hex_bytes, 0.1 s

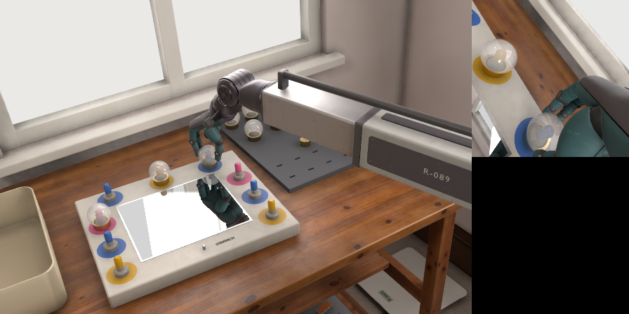R -140 714 1140, 1 100 0, -77 1 64, 41, tips 12 18 122, 24 74 123, 3 74 123, -8 29 64, -17 31 57. Base. Camera 1566, -5 54 84, 100 10 0

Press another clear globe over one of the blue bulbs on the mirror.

7FD8047DA8008008009117F17A181580283B8077FB83480D8008008007F27FF7F1800800800
